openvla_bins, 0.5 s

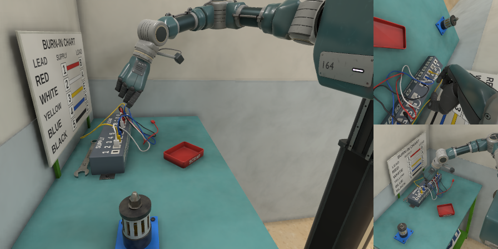R -182 -73 678, -47 63 61, -3 69 -73, 16, tips 17 25 106, 17 68 108, 6 44 74, -10 40 66, -21 39 60. Base. Camera 1194, 4 -92 -39

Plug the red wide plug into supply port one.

133 115 164 141 84 73 42 128 128 128 128 128 128 128 128 128 128 128 128 128 128 128 128 128 128
